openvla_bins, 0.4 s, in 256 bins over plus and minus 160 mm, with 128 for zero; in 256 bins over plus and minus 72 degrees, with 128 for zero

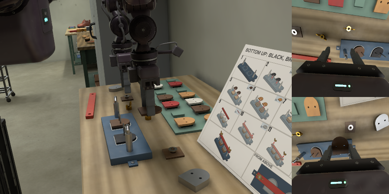R 6 28 792, 7 95 31, 22 29 -93, 53. L -69 -36 1014, 7 95 31, 21 29 -93, 67. Base. Camera 398, -7 -95 -31

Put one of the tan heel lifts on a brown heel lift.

78 137 147 128 127 128 100 148 106 214 127 129 128 155 128 128 128
